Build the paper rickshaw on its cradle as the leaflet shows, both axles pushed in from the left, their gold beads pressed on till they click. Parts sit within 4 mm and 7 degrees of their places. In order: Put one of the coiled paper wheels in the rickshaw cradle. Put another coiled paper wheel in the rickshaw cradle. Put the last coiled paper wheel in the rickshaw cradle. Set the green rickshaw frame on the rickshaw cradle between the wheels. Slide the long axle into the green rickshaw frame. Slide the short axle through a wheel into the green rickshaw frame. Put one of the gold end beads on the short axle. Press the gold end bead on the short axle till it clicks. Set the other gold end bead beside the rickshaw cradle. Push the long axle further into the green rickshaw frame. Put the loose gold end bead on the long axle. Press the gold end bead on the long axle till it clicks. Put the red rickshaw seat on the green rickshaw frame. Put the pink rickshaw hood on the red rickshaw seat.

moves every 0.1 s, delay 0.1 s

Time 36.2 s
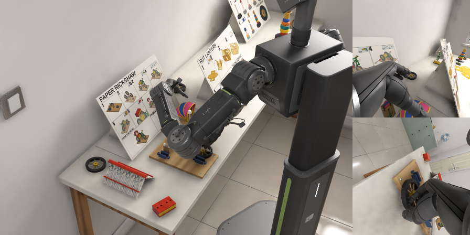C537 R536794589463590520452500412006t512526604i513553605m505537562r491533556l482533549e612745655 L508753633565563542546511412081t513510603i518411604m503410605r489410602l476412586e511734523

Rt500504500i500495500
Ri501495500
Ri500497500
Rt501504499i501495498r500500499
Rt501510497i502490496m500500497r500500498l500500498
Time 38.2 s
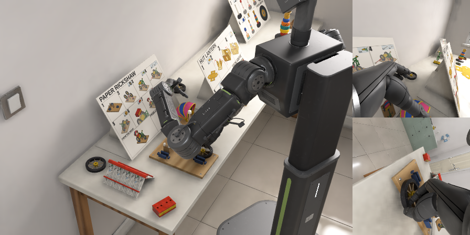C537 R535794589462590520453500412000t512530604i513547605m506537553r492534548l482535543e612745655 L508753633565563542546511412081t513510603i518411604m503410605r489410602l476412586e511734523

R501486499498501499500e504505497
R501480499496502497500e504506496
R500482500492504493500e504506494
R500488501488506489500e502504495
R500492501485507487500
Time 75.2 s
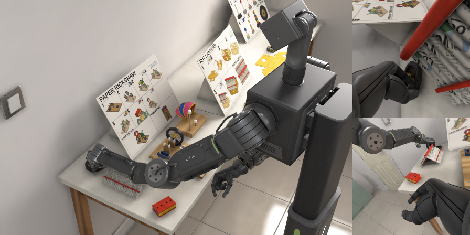C537 R542782508477543413406515532010t513524604i513555605m505537562r492534555l482533550e634764585 L421794554458591503495500400000t513469604i513451605m506463556r492466550l482466545e494738487

L504468501507497486500
L507468502509496483500i501506498r500499500
L509470501509496481500t501492498i501508498m500499499r500499499
L512472500509496480500t501491497i501509497m500499498l500499499
L514474499508495480500t501490497i502511496r500499498
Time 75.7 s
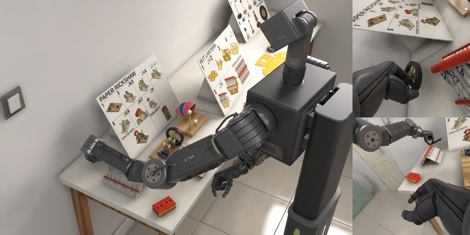C537 R542782508477543413406515532010t513524604i513555605m505537562r492534555l482533550e634764585 L423782555476597510501511401000t513469604i514451605m506463556r492465549l482466545e492735486

L517475498508495480500t501489496i502512495m500500498l500499498
L520477498508495480500t501487496i502513495
L523478497507495480500
L525480496507494480500
L528482495506494480500
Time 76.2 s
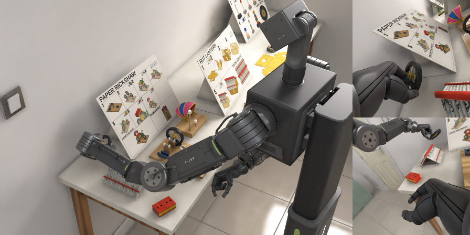C537 R542782508477543413406515532010t513524604i513555605m505537562r492534555l482533550e634764585 L432772554506597523514522403000t512469604i513452605m506462553r492464548l482465543e492734481

L531484495506493479500
L533486495505493479500
L536488495505493479500
L538491494505492480500
L540493495504492480500
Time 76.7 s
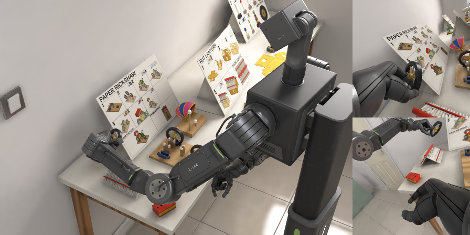C537 R542782508477543413406515532010t513524604i513555605m505537562r492534555l482533550e634764585 L448764553534587534534523409000t512469604i513452605m506462553r492464547l482465543e498740470

L542495496504491480500
L543497496503491480500
L545500498503490480500
L545502499503489481500e524510474
L545505501503488482500
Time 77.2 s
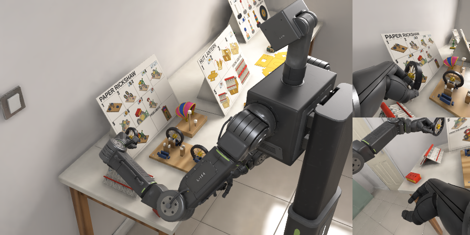C537 R542782508477543413406515532010t513524604i513555605m505537562r492534555l482533550e634764586 L467762551553572546553514417000t512469604i513452605m506462553r492464547l482465543e508746458

L544508503502488482500
L543511507502487483500
L540514510501486484500
L537517514501485485500
L534520518501484486500t502490496i502511496r499500499
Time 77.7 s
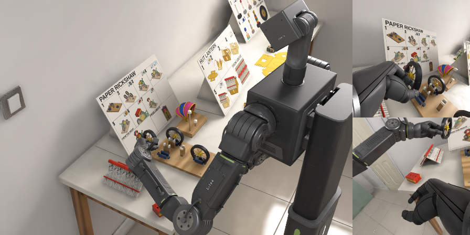C537 R542782508477543413406515532010t513524604i513555605m505537562r492534555l482533550e634764586 L486766555558555560572500430000t512469604i513452605m506462553r492464547l482465543e521751451

L529523523501483487500t502494498i501507498
L523524527501482489500t502495498i501505498m500500501r500500501l500501501
L516522527501484492500t501494498i501506498
L510518523501487494500t500492498i501508498
L506511514t500491497i501509497
